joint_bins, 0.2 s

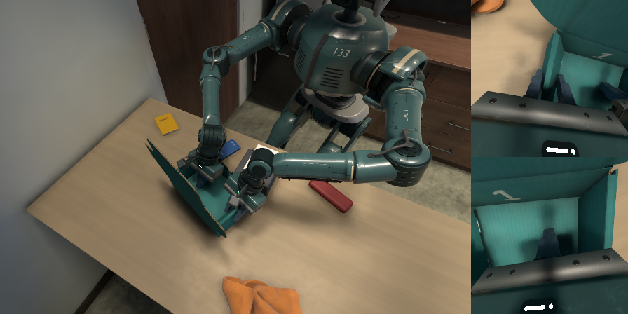R joints 84 6 -93 59 -109 73 46, 616 -16 17, 33 -1 -95, 17 -98 7, 0. L joints 95 31 -106 84 -104 61 63, 606 144 52, 42 -5 -91, 5 -100 8, 28. Torso joints 308. Base. Camera 780 377 734, -37 -46 -81, -77 64 -1

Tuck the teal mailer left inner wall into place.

128 128 128 128 128 128 128 1 125 122 122 126 117 131 134 63 128 128 128 128
